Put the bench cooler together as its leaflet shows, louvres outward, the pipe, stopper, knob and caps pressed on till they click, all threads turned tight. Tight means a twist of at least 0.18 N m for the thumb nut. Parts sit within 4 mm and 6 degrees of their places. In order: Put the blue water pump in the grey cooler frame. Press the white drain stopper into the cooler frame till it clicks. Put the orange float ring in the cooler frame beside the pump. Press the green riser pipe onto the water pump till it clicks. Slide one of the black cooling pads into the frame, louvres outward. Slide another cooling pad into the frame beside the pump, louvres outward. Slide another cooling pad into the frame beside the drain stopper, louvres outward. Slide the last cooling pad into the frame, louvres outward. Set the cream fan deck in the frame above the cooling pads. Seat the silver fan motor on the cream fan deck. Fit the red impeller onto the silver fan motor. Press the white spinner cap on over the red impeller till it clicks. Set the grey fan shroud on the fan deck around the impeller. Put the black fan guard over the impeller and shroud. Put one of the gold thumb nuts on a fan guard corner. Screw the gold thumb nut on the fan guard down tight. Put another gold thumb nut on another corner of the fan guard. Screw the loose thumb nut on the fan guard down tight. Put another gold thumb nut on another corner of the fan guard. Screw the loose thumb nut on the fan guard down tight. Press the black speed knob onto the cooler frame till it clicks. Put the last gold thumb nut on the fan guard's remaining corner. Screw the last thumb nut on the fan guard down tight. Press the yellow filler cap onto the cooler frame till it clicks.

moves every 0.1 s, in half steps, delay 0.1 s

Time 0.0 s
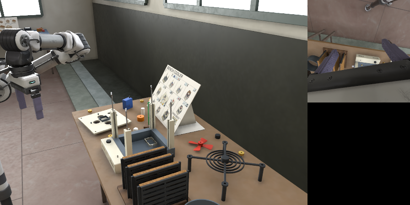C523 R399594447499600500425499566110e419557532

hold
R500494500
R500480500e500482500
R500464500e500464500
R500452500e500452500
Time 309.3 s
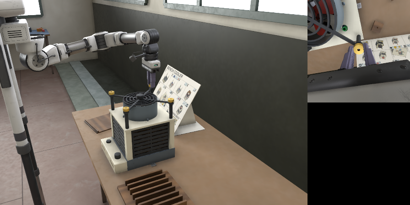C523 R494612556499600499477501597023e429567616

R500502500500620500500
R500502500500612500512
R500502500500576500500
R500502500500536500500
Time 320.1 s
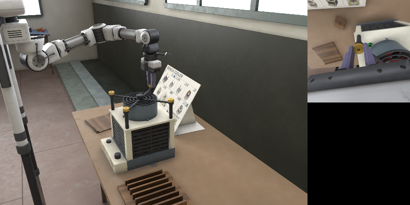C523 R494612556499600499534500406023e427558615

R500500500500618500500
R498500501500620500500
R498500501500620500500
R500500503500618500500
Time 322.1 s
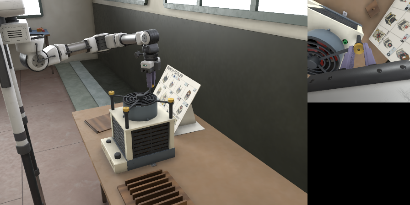C523 R494612556499600499550501586025e429569616

R500500500
hold
hold
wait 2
R500500500500454500500
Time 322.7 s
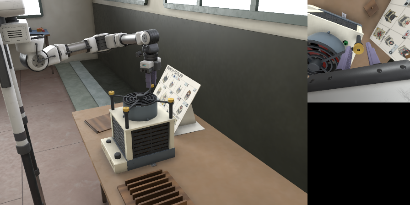C523 R494612556499600499552501586035e429569616

R500500500500408500500
R500500500500384500500
R500500500500382500500
R500500500500380500500
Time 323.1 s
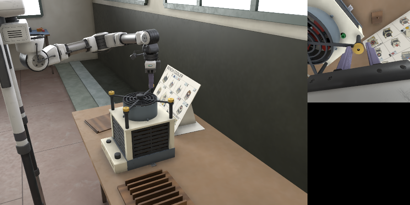C523 R494612556499600499482501598035e429567616

R500500500500380500500
R500500500500382500500
R500500500500382500500e498498501
R500500500500382500500
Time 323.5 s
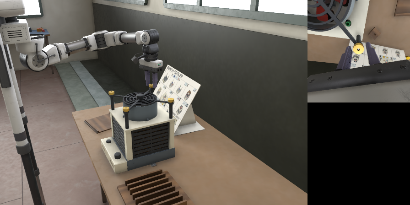C523 R494612556499600499415500552035e428565616

R500500500500382500500
R500500500500380500500
R500500500500380500500
R500500500500382500500
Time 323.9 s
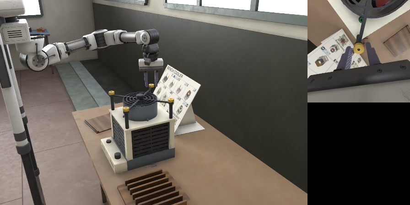C523 R494612556499600499404499471035e428563616

R500500500500382500500
R500500500500382500500
R500500500500382500500
R500500500500380500500
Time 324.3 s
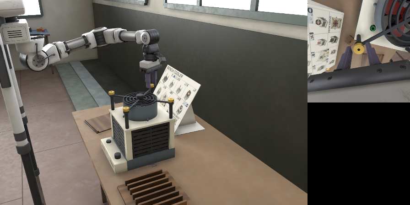C523 R494612556499600499458499409035e428560616

R500498500500380500500
R501500502500382500500e497490500
R501500502500382500500
R500500500500382500500
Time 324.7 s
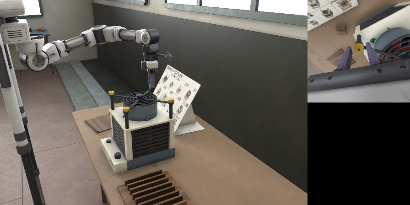C523 R494612556499600499540500408035e427558615

R500498500502382499500
R500500500500382500500
R500500500500380500500
R498502501500380500500
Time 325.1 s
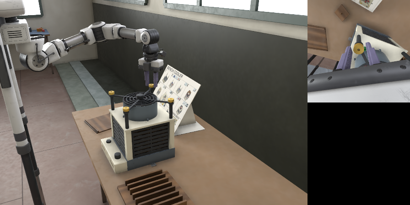C523 R494612556499600499595501468035e426553615

R499500498500388500479e498484497
R500500500500426500500
R500500500500474500500
R500500500500536500500
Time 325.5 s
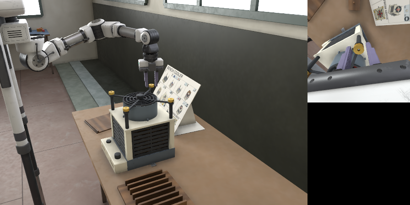C523 R494612556499600499598501521031e426551614

R500498500500586500500
R500500500500614500500
R500500500500620500500
R500500500500620500500
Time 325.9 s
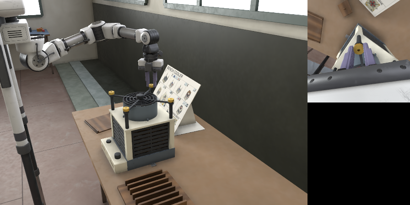C523 R494612556499600499588501453023e427554615

R500500500500618500500
R500500500500618500500
R500500500500618500500
R498500501500620500500
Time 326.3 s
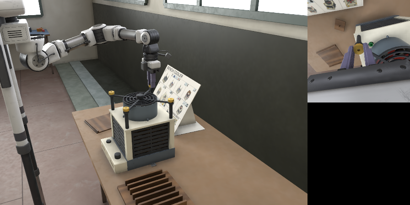C523 R495612556499600499524499403023e427558616

R498500501500620500500e502520503
R498500501500618500500
R498500501500618500500
R498500501500618500500
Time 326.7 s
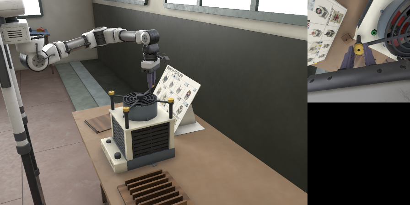C523 R495612556499600499443499418023e428561616

R498500501500618500500
R500500503500618500500
R500500503500620500500
R500500503500620500500
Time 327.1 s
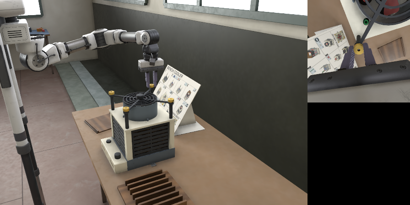C523 R494612556499600499401499487023e428564616

R500500503500618500500
R500500503500618500500e501516502
R500500503500618500500
R501500502500618500500
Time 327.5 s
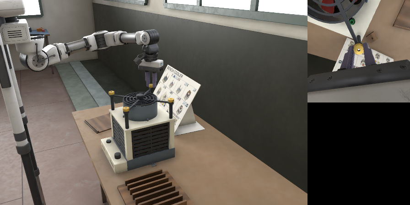C523 R494612556499600499424500565023e429566616

R501500502500618500500
R501500502500620500500
R501500502500620500500
R501500502500618500500
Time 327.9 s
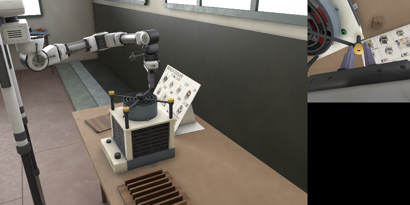C523 R494612556499600499499501600023e429567616

R501500502500612500512
R501498502500576500500
R501498502500536500500
hold
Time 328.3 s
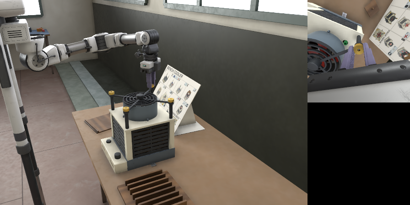C523 R494612556499600500551501586033e429568616

hold
hold
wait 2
R500500500500452500500
R500502500500406500500e500500500
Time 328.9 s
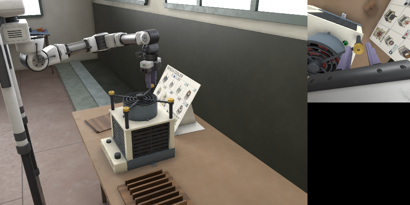C523 R494612556499600499550501587035e429568616

R500500500500382500500
R500500500500380500500
R500500500500380500500
R500502500500380500500
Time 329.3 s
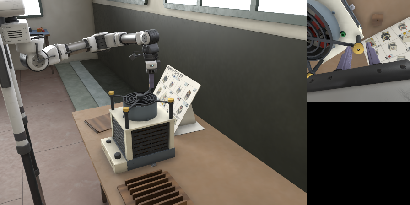C523 R494612556499600499471500596035e429567616

R500500500500380500500
R500498500500380500500e498498501
R500498500500380500500
R500500500500380500500
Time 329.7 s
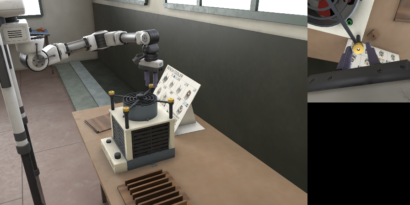C523 R494612556499600499409499541035e429565616

R502500499500380500500
R500500500500380500500
R500500500500380500500
R500500500500380500500
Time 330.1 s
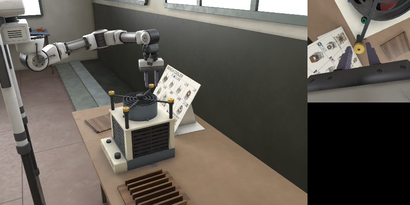C523 R494612556499600499409498458035e428563616

R500500500500380500500
R500500500500380500500
R500500500500380500500
R500500500500380500500
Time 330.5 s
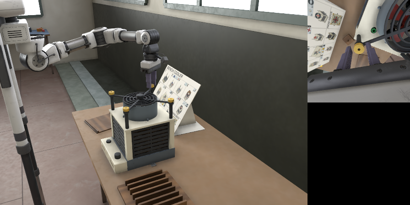C523 R494612556499600499471499404035e428560616

R500500500502380499500e497490500
R500500500500380500500
R500500500500380500500
R501500502500386500479
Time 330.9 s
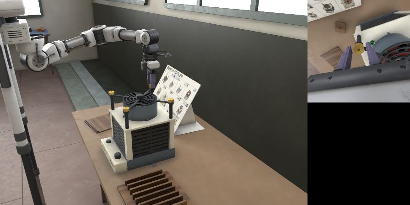C523 R494612556499600499553500415035e427557616

R500500500500424500500
R500500500500472500500
R500500500500536500500
R500500500500584500500
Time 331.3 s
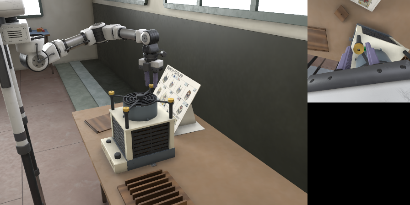C523 R494612556499600499583500444024e427556615

R500500500500610500500
R500500500500614500500
R498500501500614500500
R498500501500614500500
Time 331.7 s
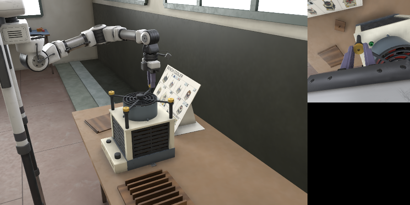C523 R495612556499600499522499402023e427559616

R498500501500616500500
R498500501500616500500
R498500501500614500500
R498500501500614500500
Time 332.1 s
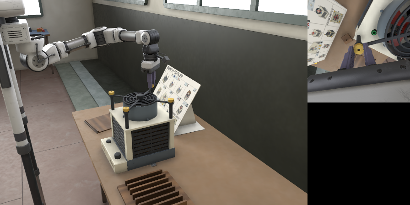C523 R495612556499600499444499417023e428561616

R500500503500616500500
R500500503500616500500e502518503
R500500503500614500500
R500500503500614500500
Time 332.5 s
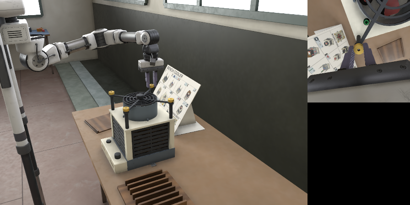C523 R494612556499600499401499484023e428564616

R500500503500614500500
R500500503500614500500
R500500503500614500500
R501500502500616500500
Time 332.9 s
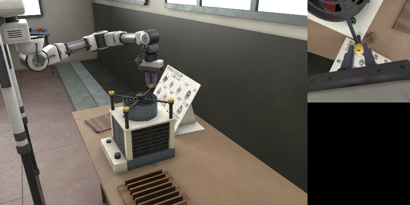C523 R494613556499600499420500561023e429566616

R501500502500616500500
R501500502500608500500
R501500502500570500500
R501500502500530500500
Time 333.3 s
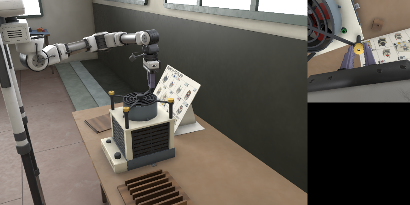C523 R494613556499600499484501599023e429567616

hold
hold
R501500502500532500500
R501500502500558500500
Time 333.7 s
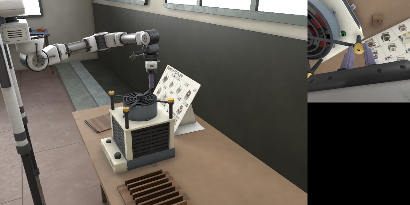C523 R494613556499600499490501600023e429567616

R500500500500548500500
R498500501502522499500
hold
hold
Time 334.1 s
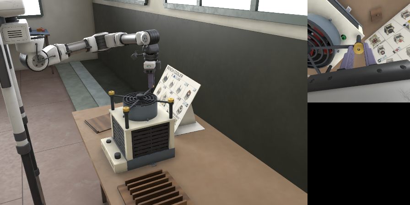C523 R495613556499600499516501599024e429567616

R498500501500544500500e502508499
R498500501500578500500
R500500500500564500500
R501500502500528500500
